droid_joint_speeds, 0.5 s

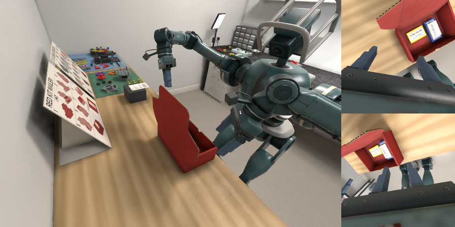R joints 126 48 -110 85 -49 84 47, 496 -212 212, 5 40 -91, -21 -89 -41, 40. L joints 107 48 -83 102 -82 82 17, 504 157 192, 34 -27 -90, -64 -77 -1, 93. Torso joints 242. Base. Camera 826 374 535, -42 -69 -59, -87 48 5

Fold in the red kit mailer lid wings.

[-0.16, -0.12, 0.02, -0.44, 0.53, -0.10, 0.69, 0.64, -0.08, -0.51, 0.12, -1.25, 0.36, 0.47, -1.84, 0.63, 0.001, 0.000, 0.000, 0.000]
